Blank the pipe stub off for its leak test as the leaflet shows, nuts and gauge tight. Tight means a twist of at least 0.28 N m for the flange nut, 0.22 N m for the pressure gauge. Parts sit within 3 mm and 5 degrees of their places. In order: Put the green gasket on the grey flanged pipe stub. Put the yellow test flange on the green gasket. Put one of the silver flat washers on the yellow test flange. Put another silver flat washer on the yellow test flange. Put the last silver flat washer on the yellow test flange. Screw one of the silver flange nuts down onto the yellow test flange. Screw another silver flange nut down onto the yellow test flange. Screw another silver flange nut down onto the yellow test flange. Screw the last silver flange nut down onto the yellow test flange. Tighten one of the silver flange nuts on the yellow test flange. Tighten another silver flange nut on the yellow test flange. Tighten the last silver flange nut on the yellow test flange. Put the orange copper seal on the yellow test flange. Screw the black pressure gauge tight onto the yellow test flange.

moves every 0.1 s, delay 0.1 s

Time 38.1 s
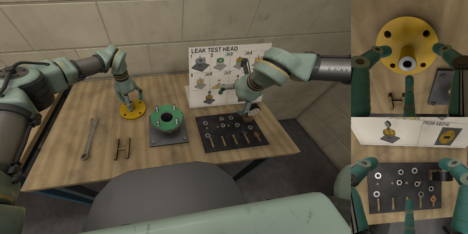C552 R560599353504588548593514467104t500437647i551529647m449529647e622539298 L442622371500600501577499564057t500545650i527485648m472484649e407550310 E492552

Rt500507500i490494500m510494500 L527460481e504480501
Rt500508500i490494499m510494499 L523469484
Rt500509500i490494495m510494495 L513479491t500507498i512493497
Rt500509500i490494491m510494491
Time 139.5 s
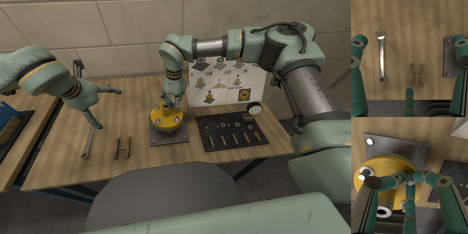C552 R496611354500600500597500477013t500486645i514507646m489509645e562539332 L428590334493588547580477556142t500582647i571459647m429459647e370533275 E492552

R502499498500503500500t502526483m524474476
R502499498500503500500t502526483
R501499498500503500500t502526483i462493473
R501499499500499500500t502526483
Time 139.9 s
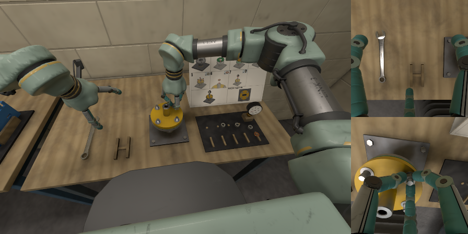C552 R496611354500600501597500474013t500486645i514506646m489509645e562539332 L428590334493588547580477556142t500582647i571459647m429459647e370533275 E492552

Rt502526483
Rt502526483
Rt502526483
Rt502526483
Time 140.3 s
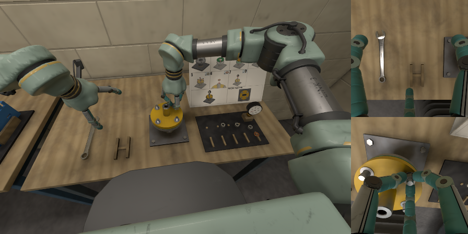C552 R496611354500600501597500476013t500486645i513507646m488508645e562539332 L428590334493588547580477556142t500582647i571459647m429459647e370533275 E492552

Rt502526483
R502499498500500500500t501515492i477495488m516485489
R502499498500497500500t500501499i498499499m502498499
R502498498500494500500t500499500i501501500m499500500
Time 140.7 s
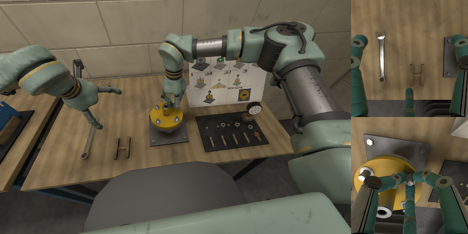C552 R496611354500600501597500476013t500486645i513507646m488509645e562539332 L428590334493588547580477556142t500582647i571459647m429459647e370533275 E492552

R502498499500492500500t500498500i501502500m498501500
R502498499500489500500t500497500i502502500m497502500
R501498499500484500500t500495500i504504500m494503500
R501498499500480500500t500493500i505503500m494502500
